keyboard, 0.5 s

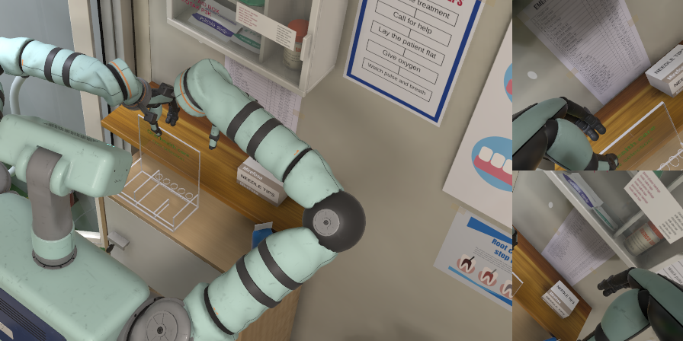R 26 997 954, 0 100 0, 59 0 81, 81, tips 13 -10 103, 18 89 104, 3 90 105. L -105 1176 1123, 11 99 -8, -57 0 -82, 28, tips 13 -19 104, 18 -59 105, 4 -60 105. Camera 1384, 6 76 65, 100 -7 0

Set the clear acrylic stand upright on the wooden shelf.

L> d5 f33 s4 x13 thumb 0 -8 -1 index 0 8 -2 middle 0 7 -1
